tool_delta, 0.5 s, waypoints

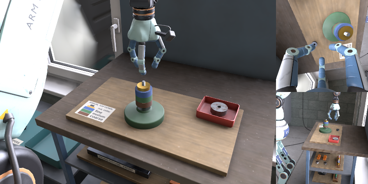R 12 345 665, 1 100 0, -95 1 -31, 44, tips 0 -30 147, 27 15 146, -26 15 147. Base. Camera 494, -2 55 83, 100 3 0

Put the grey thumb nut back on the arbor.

R454482577500499482492t500501500i498499500m502499500 B500500500
